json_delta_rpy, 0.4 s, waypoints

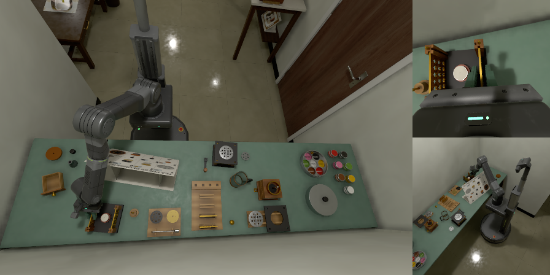R 686 -270 868, 54 -7 -84, -13 -99 0, 18. Base. Camera 700 159 2003, -37 15 -92, 5 99 14

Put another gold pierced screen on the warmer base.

{"arm": {"position": {"x": 0.2, "y": 0.8, "z": 19.4}, "rotation": {"roll": 0.1, "pitch": 0.0, "yaw": -0.1}, "grip": 0.20}}
